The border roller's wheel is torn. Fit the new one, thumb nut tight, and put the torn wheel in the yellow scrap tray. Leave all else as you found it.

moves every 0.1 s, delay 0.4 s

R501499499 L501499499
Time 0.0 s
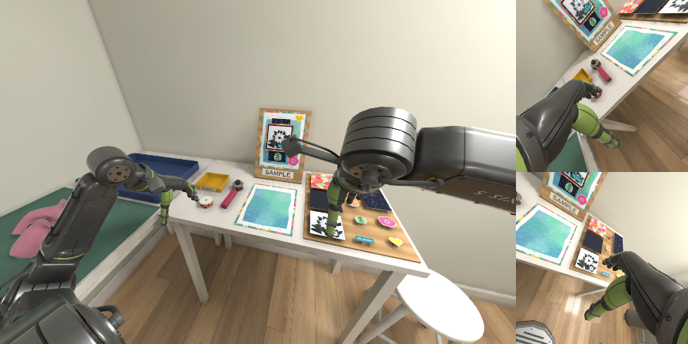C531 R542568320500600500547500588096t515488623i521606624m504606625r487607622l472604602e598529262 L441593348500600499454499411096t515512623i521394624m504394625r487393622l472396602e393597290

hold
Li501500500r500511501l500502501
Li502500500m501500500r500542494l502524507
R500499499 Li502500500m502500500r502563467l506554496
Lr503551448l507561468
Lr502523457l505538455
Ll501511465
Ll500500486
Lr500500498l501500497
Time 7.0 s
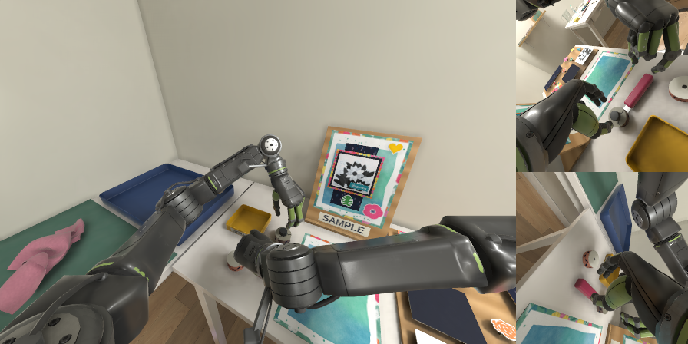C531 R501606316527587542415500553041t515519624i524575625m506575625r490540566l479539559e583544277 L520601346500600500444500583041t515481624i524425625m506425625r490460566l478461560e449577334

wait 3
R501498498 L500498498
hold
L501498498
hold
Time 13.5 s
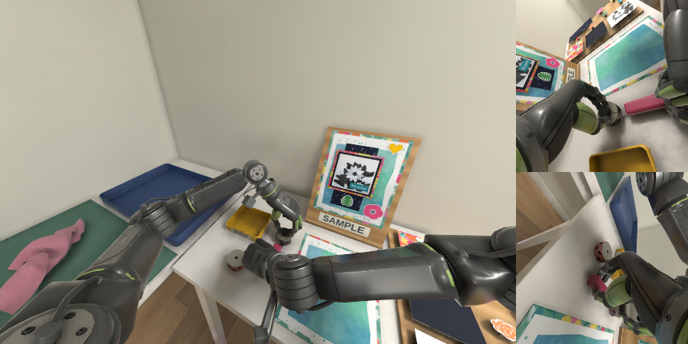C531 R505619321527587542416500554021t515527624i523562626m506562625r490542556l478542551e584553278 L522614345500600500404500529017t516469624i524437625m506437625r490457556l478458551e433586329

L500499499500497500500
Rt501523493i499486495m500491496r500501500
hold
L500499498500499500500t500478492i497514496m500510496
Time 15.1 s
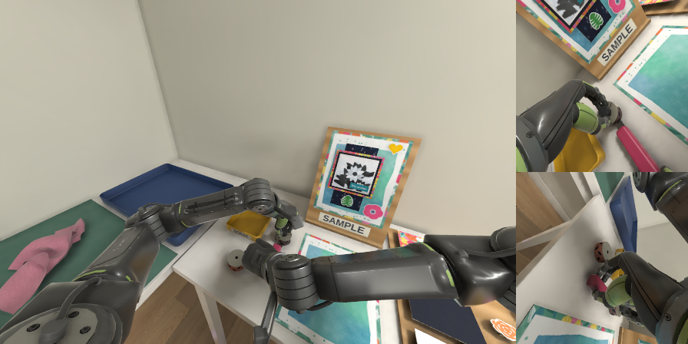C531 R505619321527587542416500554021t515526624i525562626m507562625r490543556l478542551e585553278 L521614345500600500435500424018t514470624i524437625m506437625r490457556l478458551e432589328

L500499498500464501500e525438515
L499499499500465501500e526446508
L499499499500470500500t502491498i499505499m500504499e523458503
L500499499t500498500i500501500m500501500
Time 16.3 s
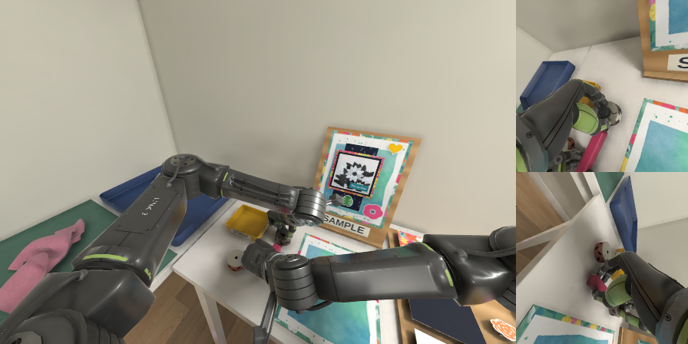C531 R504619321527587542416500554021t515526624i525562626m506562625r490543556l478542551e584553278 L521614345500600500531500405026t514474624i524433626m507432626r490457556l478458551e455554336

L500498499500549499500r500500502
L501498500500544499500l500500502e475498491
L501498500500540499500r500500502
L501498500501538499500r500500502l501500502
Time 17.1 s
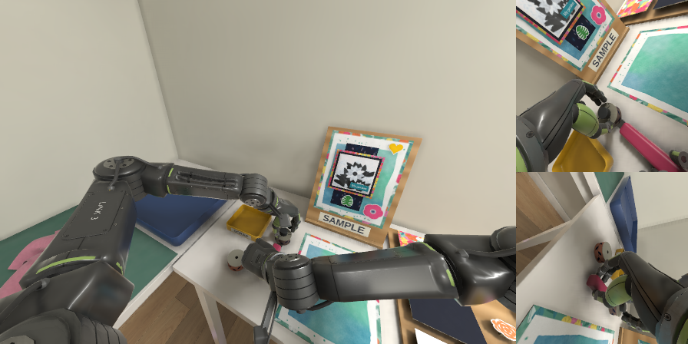C531 R505619321527587542416500554021t515526624i525562626m506562625r490543556l478542551e584553278 L522614345499600500411499455042t515482624i524425626m507424626r490460564l478460557e424554330

L501499499500544500500
L501499499501548500500
L501499498501550500500
L501499498501551500500
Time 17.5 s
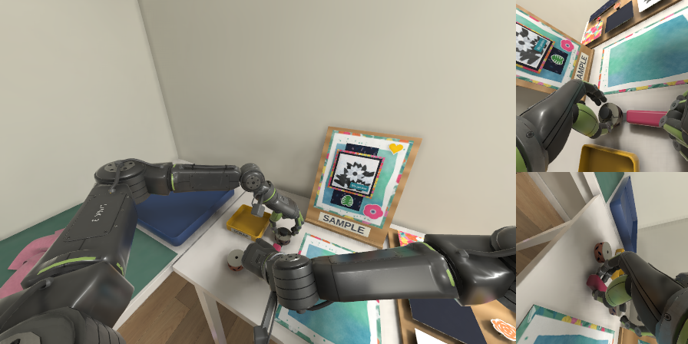C531 R505619321527587542416500554021t515526624i525562626m506562625r490543556l478542551e584553278 L521614345500600500400500508042t515482624i524425626m507424626r490460566l479460559e425557331

L500499498501550501500e549498506
L500499498501550501500
L500499499501551501500
L500499499501551501500e547492497
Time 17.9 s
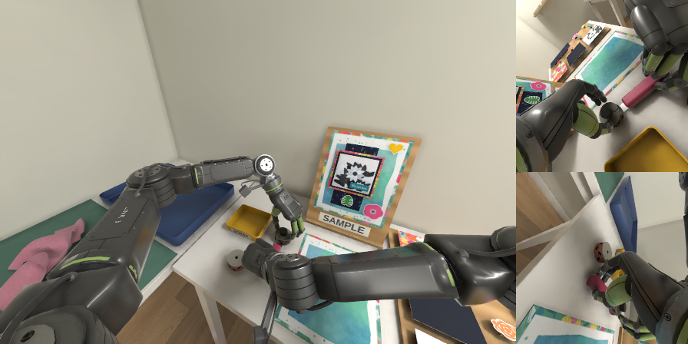C531 R505619320527587542416500554021t515526624i525562626m506562625r490543556l478542551e584553278 L522614345500600500430500571042t515482624i524425626m507424626r490460566l478460559e439563335

Re501500500 L500499499501545501500e538483495
Rt504524492i497486495 L501498499501537500500e529481495
L500499499501525500500
L499499499501512501500
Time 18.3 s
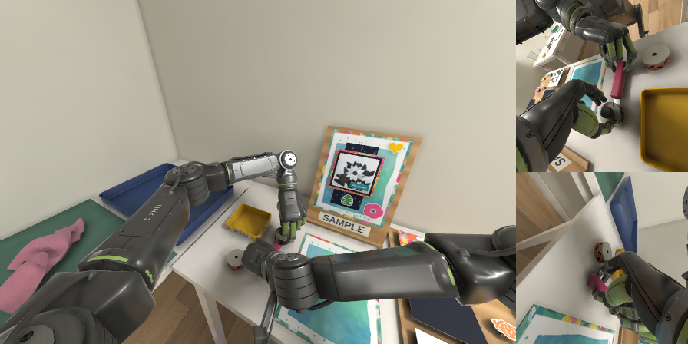C531 R505618320527587542416500554021t515526624i525562626m506562625r490543556l478542551e584552278 L521614345501600499498501600042t515482624i524425626m507424626r490460566l478460559e459562336

hold
hold
hold
L500499499t500498500i500502500m500502500e500496499
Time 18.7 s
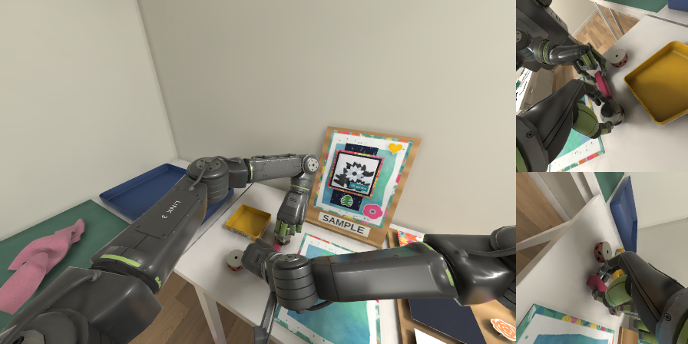C531 R504619321527587542416500554021t515526624i525562626m506562625r490543556l478542551e584553278 L521614345501600499551500586042t515482624i524425626m507424626r490460566l478460559e471557334

L499498500t500493499i500505499m500504499r500500499l501500499e500493499
Lt500495500i500506500m500506500r500500501l500501500
L500499499t500496500i500506500m500505500r500500501
Lt500497500i500505500m500505500l500500501
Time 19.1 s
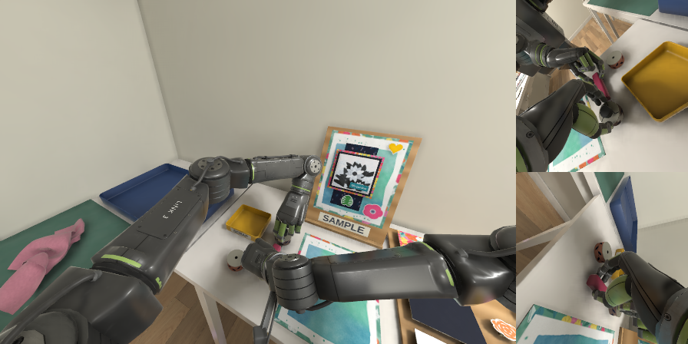C531 R504619321527587542416500554021t516527624i524562626m506562625r490543556l478542551e584553278 L521614345500600499554501584042t515482624i524425626m507424626r490460566l478460559e472557334

Lt500497500i500506500m500506500
Lt500497500i500505500m500505500
Lt500497500i500505500m500505500r500500499
Lt500496500i500501500m500506500
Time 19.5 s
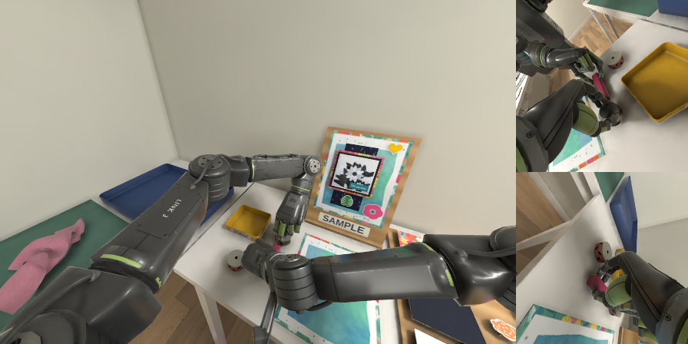C531 R504619321527587542416500554021t516527624i524562626m506562625r490543556l478542551e584553278 L521614345500600500554500584030t515476624i524432626m507430625r490460567l478461559e472555334

Lt500499500
Lt500497499i499504499m500502499
Lt500492498i499507498m499503498r500500498l500500498
Lt501490497m499504497r500500497l501500497
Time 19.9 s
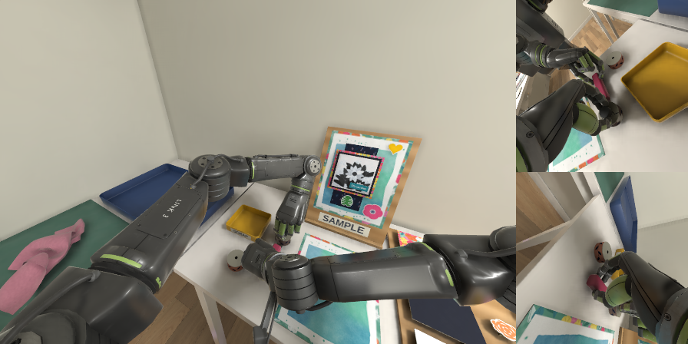C531 R504619321527587542416500554021t516527624i524562626m506562625r490543556l478542551e584553278 L521614345500600500554501584021t515473624i524437626m507436626r490460566l479461560e472555334

L500499499500498499500t501490498m500505498r500500497
L500499499500492499500t501490498i499507498m500505498r500500497l501499497
L500499499500484500500r500500497
L500499499500474500500t501490498r500500497l500500498
L500499499500464500500t502489497m500506498r500500497l500500498e476500504
L500499499500456500500t502488497l500500498
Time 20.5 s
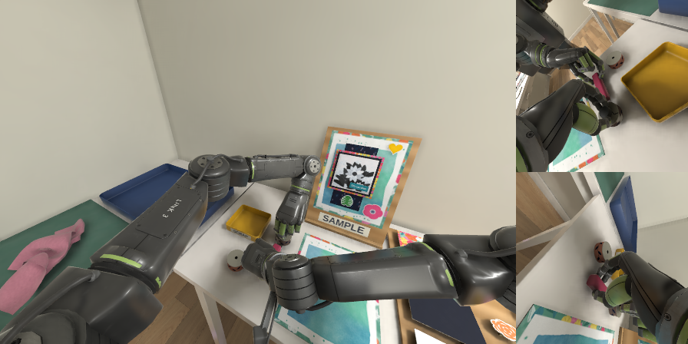C531 R504619321527587542416500554021t516527624i524562626m506562625r490543556l478542551e584553278 L521614345500600500553500585019t515472624i524438625m506438625r490460564l479461558e471555334

L500498499500450500500t502487497i499508498m500507498r500499497l500499498
L500498499500448499500t502486496m499507497l500499498e450501500
L500499499500447499500e448496496
L500499499499447499500r499499499l500499499
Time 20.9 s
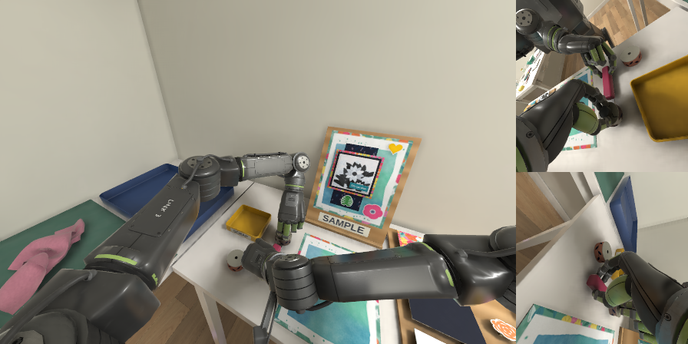C531 R504619321527587542416500554021t516527624i524562626m506562625r490543556l478542551e584553278 L521614345500600500518500598019t514472624i524438625m506438625r490460560l479460554e464556336

L500498499499448499500l500499499e457491491
L500498499500451500500
L501498499500454500500t503486496r500498499e476478490
L502499498500460499500e486473491
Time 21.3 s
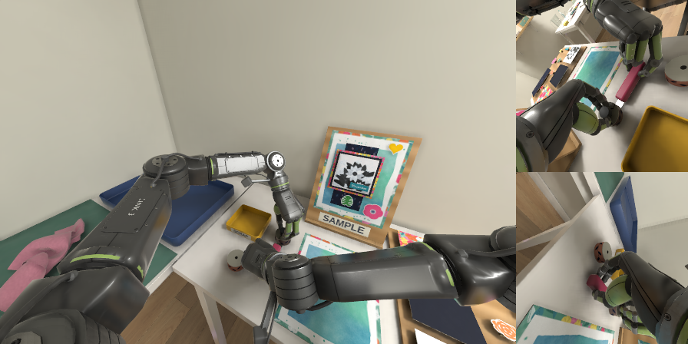C531 R505619320527587542416500554021t515527624i524562626m506562625r490543556l478542551e584553278 L521614345500600501444499583018t515471624i525439626m506438625r490459557l478459552e444555335

L502498498500467499500
L501498499500471499500
L501499498499472500500
L500499498499472500500e503494499
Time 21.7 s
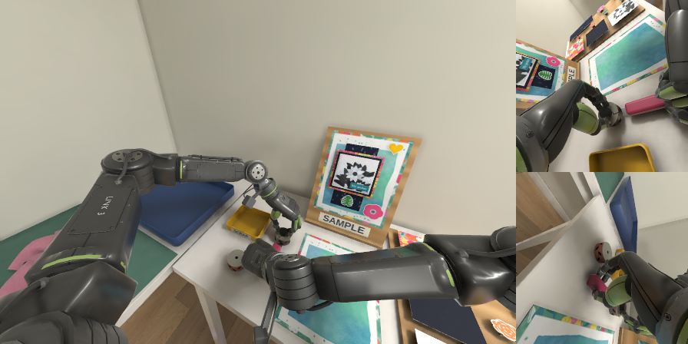C531 R505619320527587542416500553021t515527624i524562626m506562625r490543556l478542551e585553278 L521614345499600500402499522018t514471624i525439626m506438625r490458556l478458551e429549331

L500499498500471500500e500508502
L500499499500469500500
L500499499500466500500
L501499499500460500500
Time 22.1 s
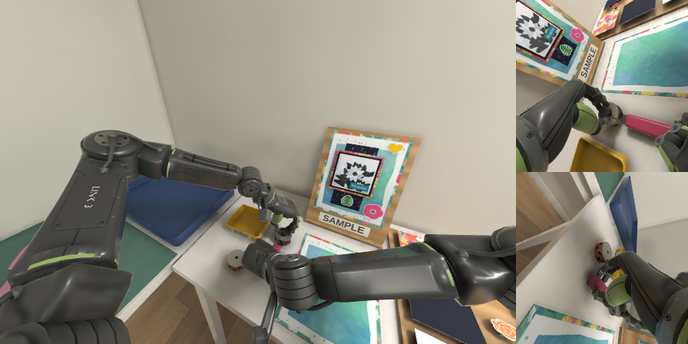C531 R505619321527587542416500554021t516527624i524562626m506562625r490543556l478542551e584553278 L521614345500600500403500476018t515471624i525439626m506438625r490457556l478458551e428538329

L501499499499453500500e534497508
L501499499499449500500i498509497
Ri497485494m500493497 L501499499500447501500
L500500499500446501500e553499504
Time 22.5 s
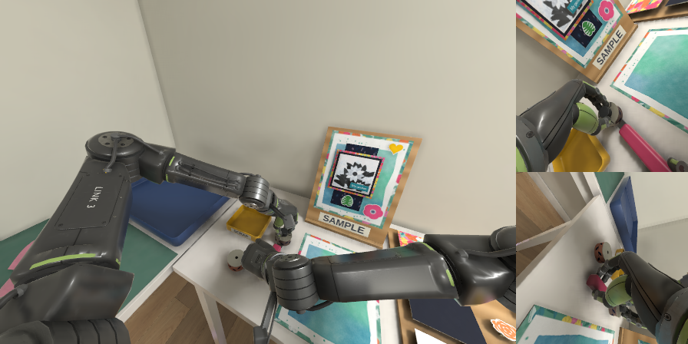C531 R505619320527587542416500554021t516527624i524562626m506562625r490543556l478542551e584553278 L521614345500600500424500436018t515471624i525439626m506438625r490457556l478458551e429540330

L500500498499448501500
L500499498499455501500
L500499498499466501500t503490498i498506498m500505498
Lt501497500i500502500m500501500
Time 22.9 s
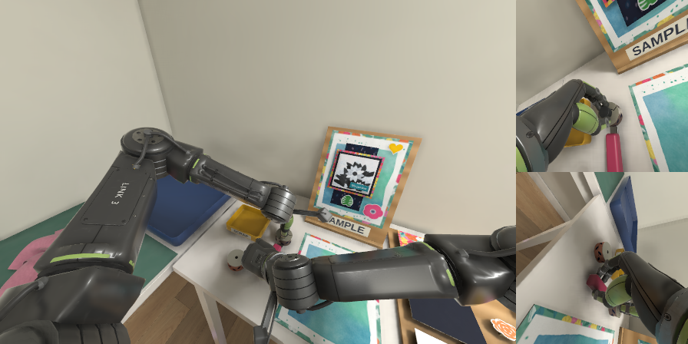C531 R505619321527587542416500554021t516527624i524562626m506562625r490543556l478542551e584553278 L521614345501600500486500401018t515471624i524439626m506438625r490457556l478458551e446539333

L500499498500501501500t500501500i500499500m500499500
L500499498500515501500t500503500i500497500m500496500e491495500
L500500499500527500500t500505500i500494500m500494500
L500500499500540500500t500512500i500485499m500488500r500501502l500500503
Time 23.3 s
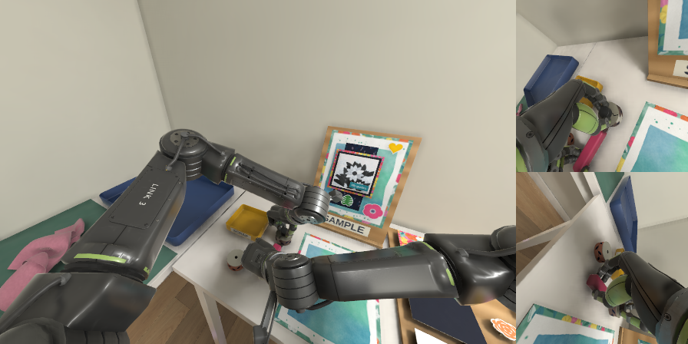C531 R504618321527587542416500554021t516527624i524562625m506562625r490543556l478542551e584552278 L521614345501600500550500413018t515472624i524439626m506438625r490457556l478458551e462541334

L500499499501549500500t500507500i500488499m500491500r500502506l501502505e456497499
L499498499501553500500i499494500r500501504l501503505
L500498499500553500500r500501506l501502504e449504494
L500499499500552500500r500501505l500500503
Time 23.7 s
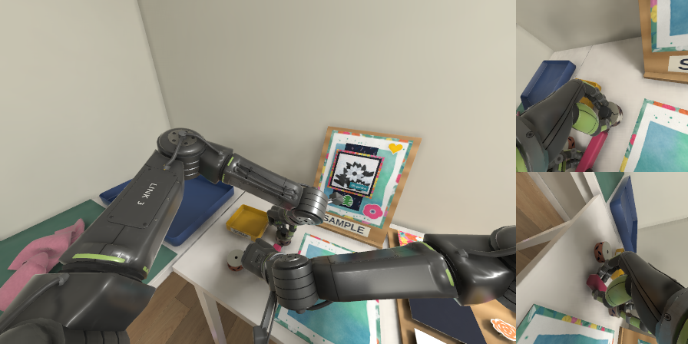C531 R504619321527587542416500554021t516527624i524562625m506562625r490543556l478542551e584553278 L521614345500600500532500405025t515475624i524435626m506434625r490457556l478458551e458540334

L500498499501550499500r500502503l500500502e465498490
L500498499501542499500r500500502l500500502
L501497499500533499500r500500501
L501498500500529500500
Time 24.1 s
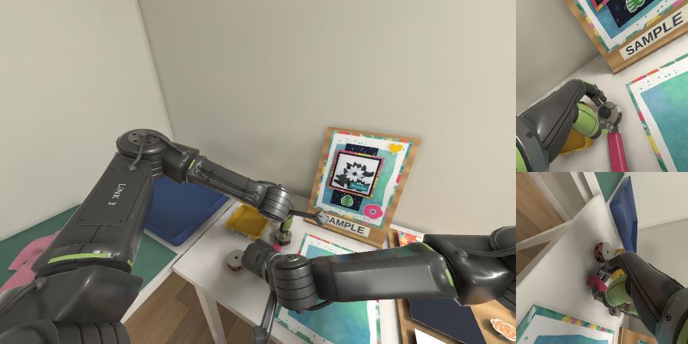C531 R504619321527587542416500554021t516527624i524562625m506562625r490543556l478542551e584553278 L521614345499600500466499406042t515482624i524424626m506425625r490459561l479460556e438540332

L500498501501528500500
L500499500501529500500e493518502
L500499499500529500500e495531505
L499500499500530500500e500535506
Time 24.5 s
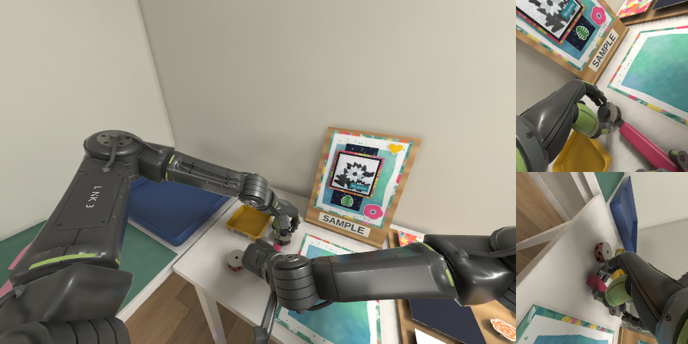C531 R505619321527587542416500554021t516527624i524562625m506562625r490543556l478542551e584553278 L521614345499600500412499453042t515482624i524425626m506425625r490460565l478461559e428539329

L500499499501535500500e507537507
L500499499501542500500
L500499499500547500500
L501499499501550500500
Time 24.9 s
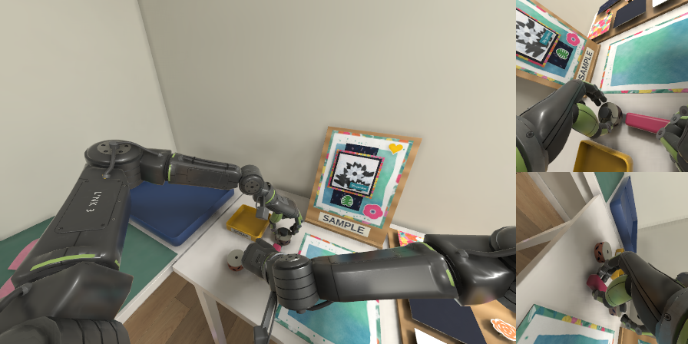C531 R505619321527587542416500554021t516527624i524562625m506562625r490543556l478542551e584553278 L521614345499600500400499494042t515482624i524425626m506425625r490460566l478461559e426546330

L501499498501552500500
L500499498501554500500
L500499499501554501500t500495500i500507499m500505500e553500503
L500499499501553501500
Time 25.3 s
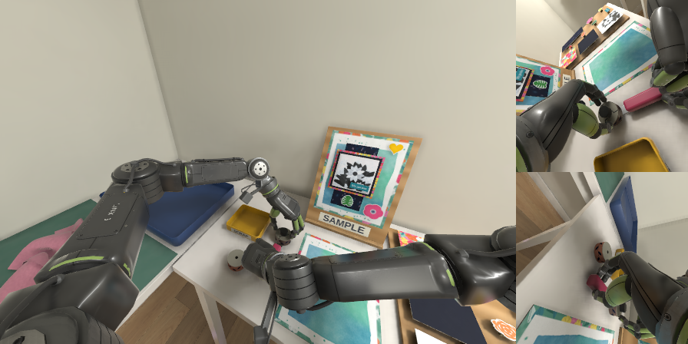C531 R505619321527587542416500554021t516527624i524562625m506562625r490543556l478542551e585553278 L521614345500600500415500552042t515482624i524425626m506425625r490460566l478461559e433559333

L500499499501550501500t500495500i500506500m500505500e546495497
L500499499502544501500t500496500i500504500m500505500e536490495
L500499499502534501500t500496500i500504500m500505500e528485496
L500499499501523501500t500496500i500505500m500505500e518486496
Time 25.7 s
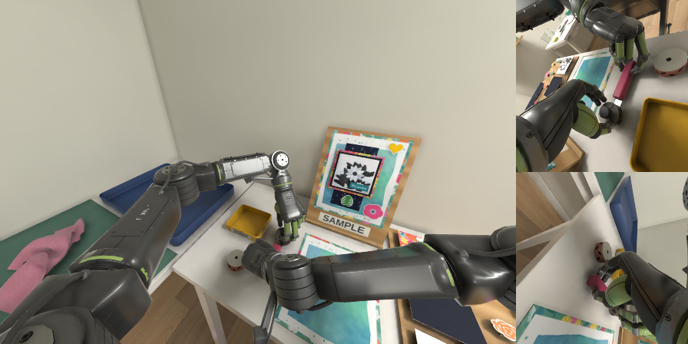C531 R505619320527587542416500554021t516527624i524562625m506562625r490543556l478542551e584553278 L521614345501600500478501598040t515481624i524426626m506426625r490460566l478461559e453562336

L500498500501514500500t500496500i500505500m500505500
L500499499501506500500t500495500i500505500m500505500e505496499
L500499499t500500499i500501500m500505500
Lm500502500
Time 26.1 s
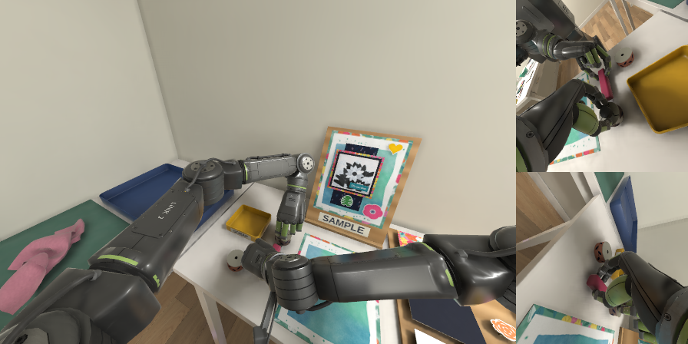C531 R504619320527587542416500554021t516527624i524562625m506562625r490543556l478542551e584553278 L521614345501600499542500591027t515475624i524434625m506433625r490460566l478461559e469558335

Lt500493499i499504499m500502499
L500499499500496500500t501487498i499507498m500504498r500500497l501500498
L500499499500489500500
L500499499500480500500i499507498m500505498r500500497l501500497
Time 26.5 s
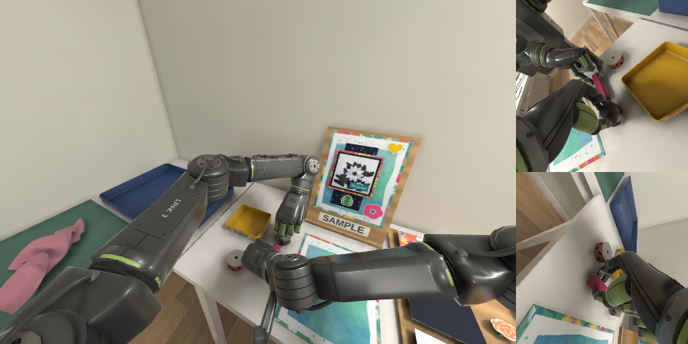C531 R504619321527587542416500554021t516527624i524562625m506562625r490543556l478542551e584553278 L521614345500600500554500584020t515473625i524437626m506438626r490460566l478461559e471555334

L500499499500470500500r500500497e481500503
L500499499500461500500t502489497l501500498
L500499499500453500500t502488497i499507498r500500497l500500498
L500499499499449499500t502486496i499508497m500506497l500500498e454501502
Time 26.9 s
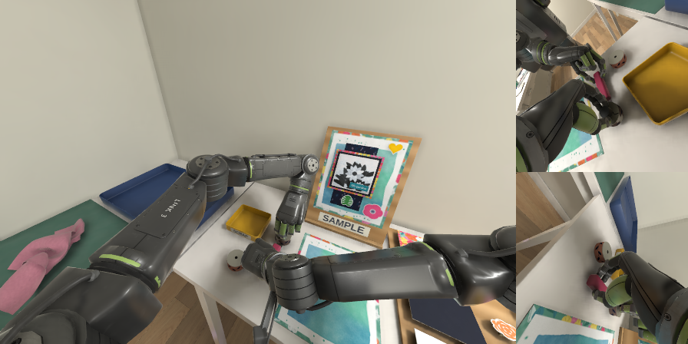C531 R504619321527587542416500554021t516527624i524562625m506562625r490543556l478542551e584553278 L521614345500600500547500588018t515471624i524437626m506438625r490460564l479461558e470555335

L499498499499448499500t503485496m500507497r500499497l500500498
L500498499500447499500i498508498l500499498e449495495
L500498498500447500500i498508498r500499498l500499498
L500498498499449499500e460486490
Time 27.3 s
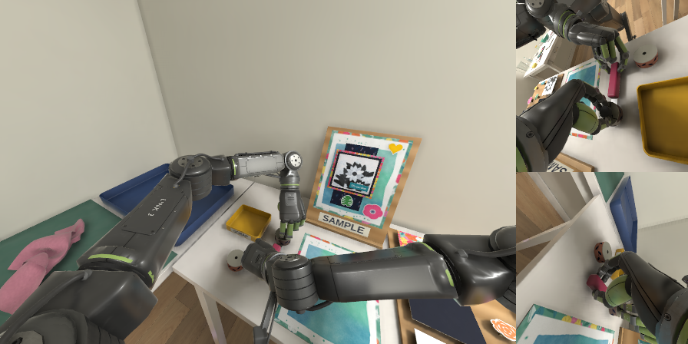C531 R504619320527587542416500554021t516527624i524562625m506562625r490543556l478542551e584553278 L521614345500600501492499600018t514471624i524438626m506439625r490460561l479461555e458556336

L501499498500453499500r499499498l500499499
L501499498500457500500e479477490
L501498498500463499500
L501498498500469499500r500498499l500499499e497473493
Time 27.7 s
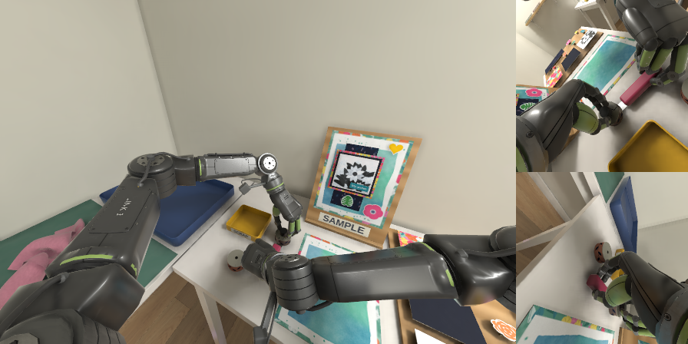C531 R505619320527587542416500554021t516527624i524562625m506562625r490543556l478542551e584553278 L521614345500600501430499571018t514471624i524438626m506439625r490459558l479460553e437554334

L501499498500472500500
L500499498500472500500e503483496
L500499497500472500500e500502500
L500499498500471501500e500509503
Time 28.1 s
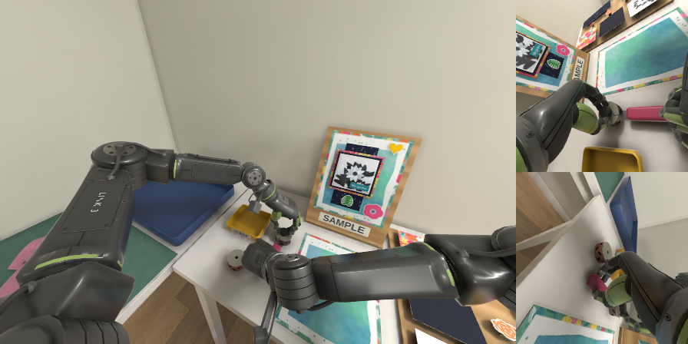C531 R505619320527587542416500554021t516527624i524562625m506562625r490543556l478542551e584553278 L521614345500600500400500504018t514471624i524438626m506439625r490458556l478459552e427545330

L500499499500470501500
L500499499501465500500
L501499499501458500500t504485496
L501499499500453501500e538495508
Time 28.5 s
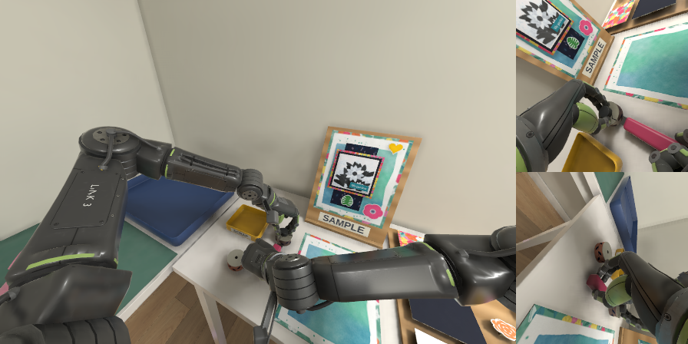C531 R505619320527587542416500554021t516527624i524562625m506562625r490543556l478542551e584553278 L521614345500600499407500462018t514471624i524438626m506438625r490457555l478458551e427538329

L501499499500449501500
L501499499500447501500
L501499499500447501500e552500503
L500499499500451501500
